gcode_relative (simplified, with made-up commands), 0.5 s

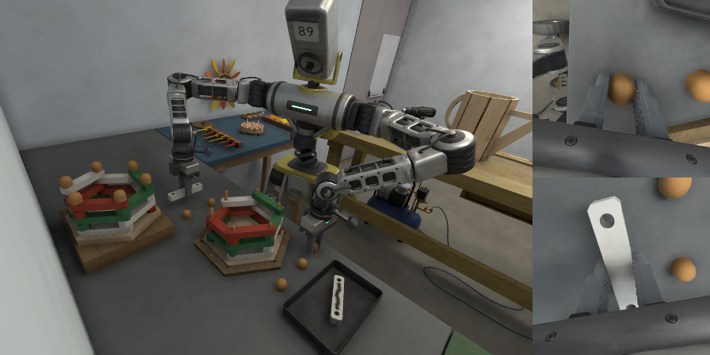R 424 -249 50, 0 0 -100, 20 98 0, 24. L 363 212 13, 0 0 -100, 97 -26 0, 26. Base. Camera 956 367 553, -76 -43 -48, -53 84 9

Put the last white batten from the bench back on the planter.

T1 G91 G1 X24.6 Y95.6 Z65.7 A-0.1 B-0.1 C13.3 S13.8
T2 G91 G1 X0.0 Y0.0 Z0.0 A0.0 B0.0 C0.0 S15.9
